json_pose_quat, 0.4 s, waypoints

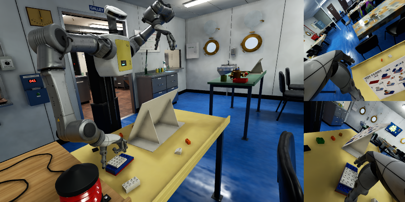R 305 -558 67, -3 11 -99, 33 94 9, 102, tips 9 -9 133, 25 111 135, 6 107 135, -11 44 71. L 433 -42 542, -9 5 -99, -97 21 10, 104, tips 9 10 133, 25 -112 135, 6 -113 135, -11 -113 131. Base. Camera 683 -1054 477, -32 91 -27, 95 31 -8
{"right": {"position": [0.305, -0.558, 0.067], "rotation": [0.026, -0.165, -0.985, -0.052], "gripper": 0.102, "thumb": [0.009, -0.009, 0.133], "index": [0.025, 0.111, 0.135], "middle": [0.006, 0.107, 0.135], "ring": [-0.011, 0.044, 0.071]}, "left": {"position": [0.433, -0.042, 0.542], "rotation": [0.021, 0.626, -0.778, -0.048], "gripper": 0.104, "thumb": [0.009, 0.010, 0.133], "index": [0.025, -0.112, 0.135], "middle": [0.006, -0.113, 0.135], "ring": [-0.011, -0.113, 0.131]}, "base": [0.000, 0.000, 0.000]}

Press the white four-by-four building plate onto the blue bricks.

{"right": {"position": [0.303, -0.565, 0.066], "rotation": [0.026, -0.158, -0.986, -0.045], "gripper": 0.094, "thumb": [0.010, -0.003, 0.134], "index": [0.026, 0.107, 0.135], "middle": [0.007, 0.104, 0.135], "ring": [-0.011, 0.043, 0.070]}, "left": {"position": [0.432, -0.042, 0.542]}}
